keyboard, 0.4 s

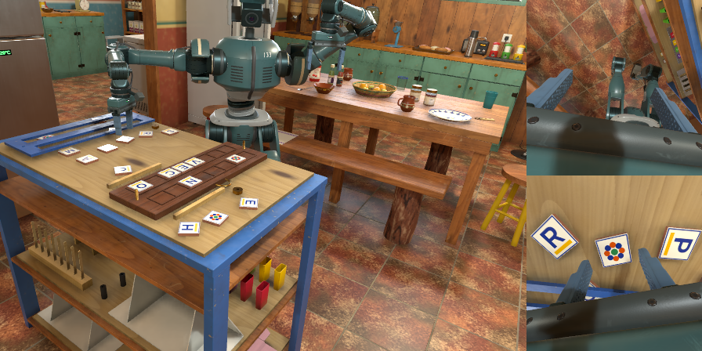R -476 497 1352, 1 100 0, -21 0 -98, 66. L 244 247 1474, 0 100 0, -98 0 -20, 110. Base. Camera 557, 3 43 90, 100 -7 0

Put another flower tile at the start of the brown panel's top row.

R> f3
